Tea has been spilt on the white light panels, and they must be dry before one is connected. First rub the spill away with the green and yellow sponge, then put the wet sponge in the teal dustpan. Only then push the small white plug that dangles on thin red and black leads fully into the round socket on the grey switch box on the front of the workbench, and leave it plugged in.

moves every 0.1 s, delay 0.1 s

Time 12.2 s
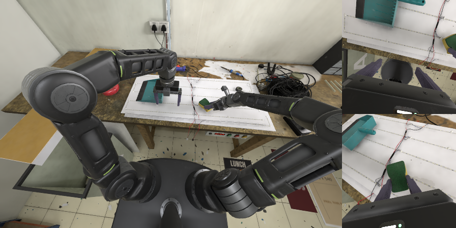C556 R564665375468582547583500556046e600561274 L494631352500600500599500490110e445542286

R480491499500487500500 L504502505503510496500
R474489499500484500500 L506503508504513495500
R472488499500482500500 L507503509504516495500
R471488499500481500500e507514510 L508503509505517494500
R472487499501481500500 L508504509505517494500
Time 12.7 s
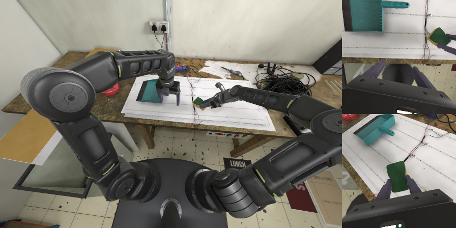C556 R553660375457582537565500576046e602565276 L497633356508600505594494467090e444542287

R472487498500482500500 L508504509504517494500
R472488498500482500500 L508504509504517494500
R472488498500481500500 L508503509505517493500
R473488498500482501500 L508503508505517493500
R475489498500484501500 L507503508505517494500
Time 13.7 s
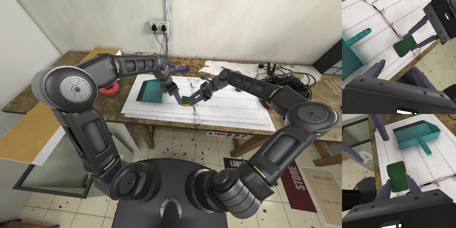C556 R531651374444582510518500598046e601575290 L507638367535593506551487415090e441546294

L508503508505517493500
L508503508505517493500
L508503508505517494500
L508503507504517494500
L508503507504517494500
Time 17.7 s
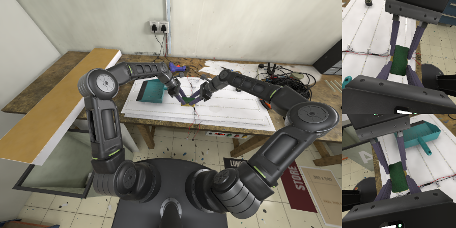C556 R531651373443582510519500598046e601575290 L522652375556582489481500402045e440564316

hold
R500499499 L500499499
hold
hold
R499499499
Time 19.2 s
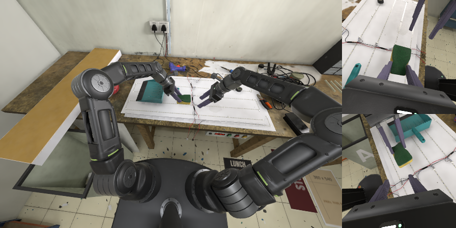C556 R546645363453587513534504594059e601564277 L512652381557582497495500400045e437564315

R528513467493515491500 L457499528501482500500
R529513467493515491500 L457499528501482500500
R529513467493515491500 L456499528500482500500
R528513467493515491500 L456500528500481500500
R528513467493514490500 L456499528501481500500
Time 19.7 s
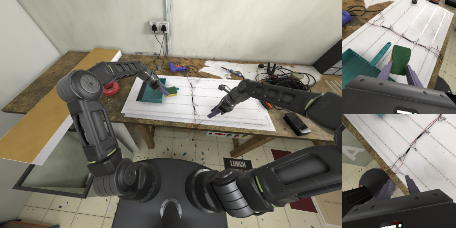C556 R562653346472595513561507579042e592551263 L489652397555582516530499404045e430563311

R529513466493514490500 L456498529501482500500
R529512466493515491500 L456499528500482500500
R529512466493515491500 L457500528500482500500
R529512466493515491500 L457499527501482500500
R525511469494513492500 L466499520501486500500
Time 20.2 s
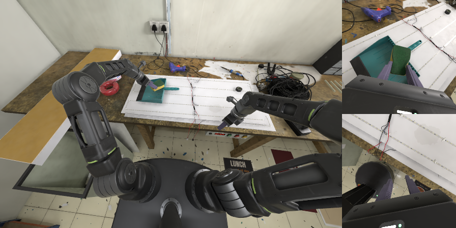C556 R578660327492600505581504558042e583544255 L465652414546582534561499420045e426564311

R520509475495511493500 L480499512500491500500
R513505484496507495500 L491500505
L498499501501499501500
hold
R500499499
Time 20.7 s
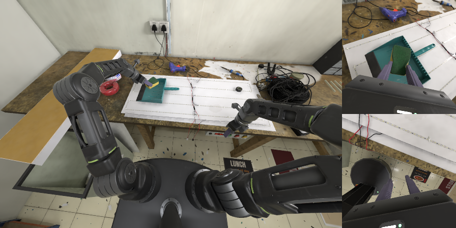C556 R586664319500600499589500546042e580542253 L457652418541582540569500428045e425566312

hold
L500500499
L499510502
L497524505
L497532505
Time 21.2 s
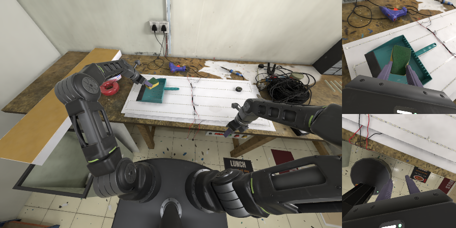C556 R586663319501600499589500546042e580542253 L456655419541582540569500428045e425566313

L499535502
L500530500
L500522499500499500535
L500512499
L500504499500500500500
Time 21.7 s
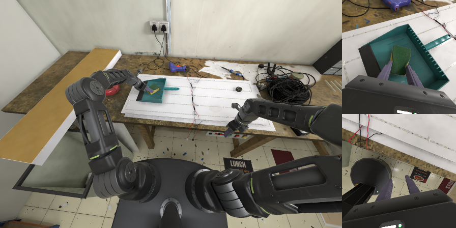C556 R586663319501600499589500546042e581542253 L456671421541582540570500428046e424575318

hold
hold
hold
hold
hold
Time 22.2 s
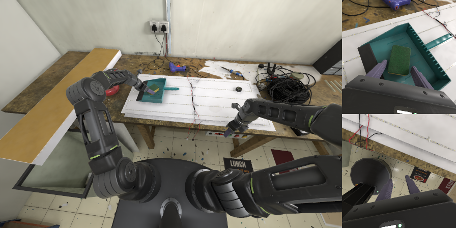C556 R586663319501600499589500546042e581542253 L456672421541582540570500428080e424576319

R500498499 L500497499
R500492499e501493500 L500491499e502492501
R500484499e502484501 L500483499e502484501
R500478499e501479500 L500477499e501479501
R499476499e499479499 L500476499e501479500
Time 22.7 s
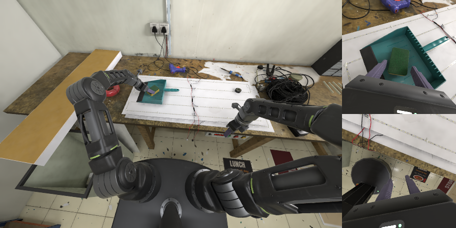C556 R586663319501600499589500546042e580544253 L456671421541582540570500428080e424576319

R500478499e499480500 L500478499e500480500
R500484499e504483502 L500484499e500484502
Re505491502 Le500492502
hold
hold
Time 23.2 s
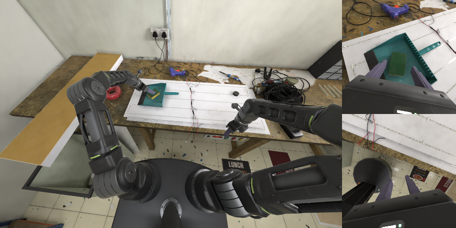C556 R586664319500600499589500546042e581543253 L456672421541582540570500428080e424575319

R500498499
L500498499
hold
hold
hold
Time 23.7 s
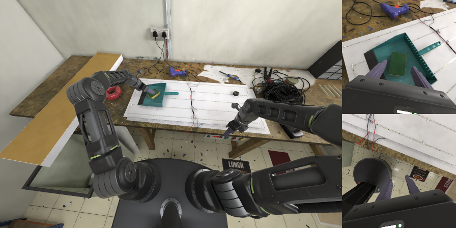C556 R586663319501600499589500546042e581542253 L456672421541582540570500428080e424575319

hold
hold
hold
Re497499502
hold
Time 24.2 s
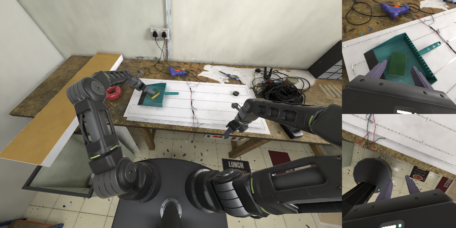C556 R586664319501600499589500546042e581542253 L456672421541582540570500428080e424575319

hold
hold
hold
hold
hold
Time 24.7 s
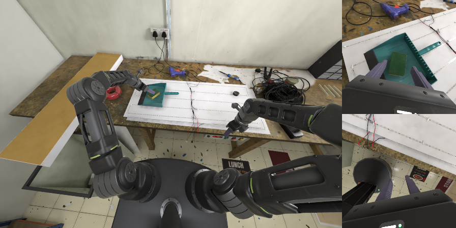C556 R586663319501600499589500546042e580542253 L456672421541582540570500428080e424575319

hold
Re497499502
hold
hold
hold
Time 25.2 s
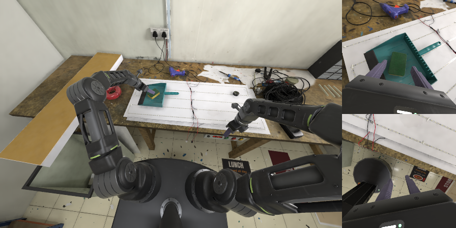C556 R586664319501600499589500546042e579542254 L456672421541582540570500428080e424575319

hold
Re496499502
hold
R499501499 L500497499500500500470
R500515497e490498516 L504486494500499500500
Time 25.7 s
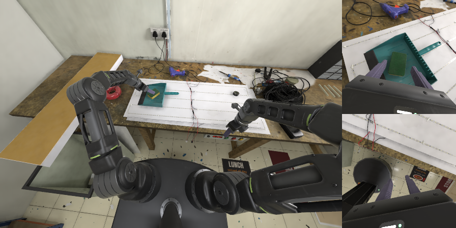C556 R586664319501600499589500546042e579542254 L456672421541582540570500428080e424575319

R500533495 L510475488499497501500
R500545494 L521481476496495502500
R500551493 L531496465493492502500
R496553493503500502500 L536503460493490502500
R492553494506500503500 L536504459493490503500
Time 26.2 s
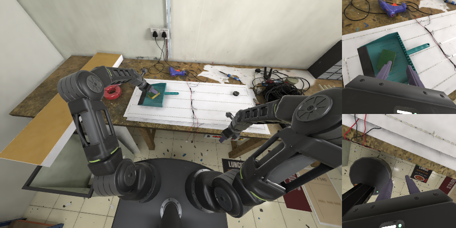C556 R585685316500600499589500546042e572544272 L467665409535585538577497436050e430564312

R489549495509500504500 L534503461493491503500
R487543497511500505500 L530503465494492503500
R485540497512500506500 L529503466494493502500
R483540498513500507500 L530503466494493502500
R480541500513500507500e558551500 L530504465494492503500
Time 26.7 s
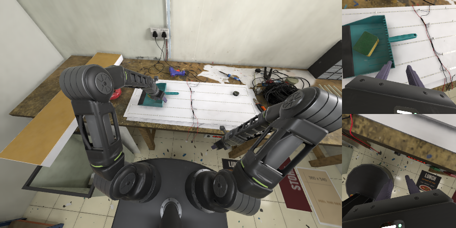C556 R578711314492599515588500547042e585558288 L484668389526591533586494450050e445553305

R475541504515500508500e556561497 L533504462493491503500
R469540507517501509500e550570496 L535504460493490502500
R464534510518504508500e538572497 L536504459493490503500
R463527514517508507500e526572497 L536504458493491503500
R461520517517510507500e516570498 L535504458493491503500
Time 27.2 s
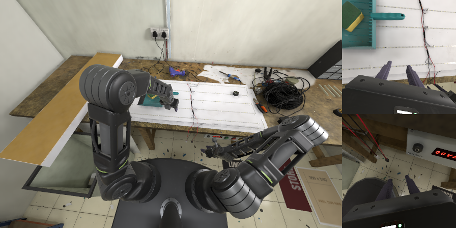C556 R563732317481589542590499543042e610591290 L503670368516595525594494466050e463547296

R459515519517511506500e506572499 L535504458493490502500
R457512520517511506500 L536504458493490502500
R457510521517510506500 L536504458492490503500
R463507519515509505500 L536504458492490503500
R471505515512507504500 L535507459493491502500
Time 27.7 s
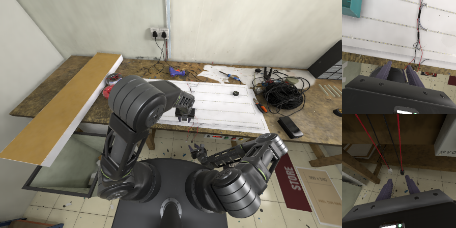C556 R540741327482571568596499526042e612629290 L523672345507599514599496486050e481548285

R483502508507504503500 L530518462493491502500e530513489
R494499504 L524530465493491502500
L514541475494492501500
R500499501500501500500 L504548484496494501500
R499499500 L498546489497495501500
